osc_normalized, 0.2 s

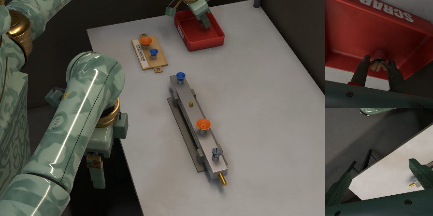R 403 -84 259, 0 0 -100, 0 100 0, 110. L 566 638 34, 36 22 -91, -50 87 2, 33. Base. Camera 561 -595 992, -7 66 -75, 99 11 1

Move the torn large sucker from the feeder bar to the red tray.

[0.000, 0.000, 0.000, 0.000, 0.000, 0.000, -1.00, 0.000, 0.000, -0.028, 0.000, 0.000, 0.000, 1.00, 0.000, 0.000, 0.000]
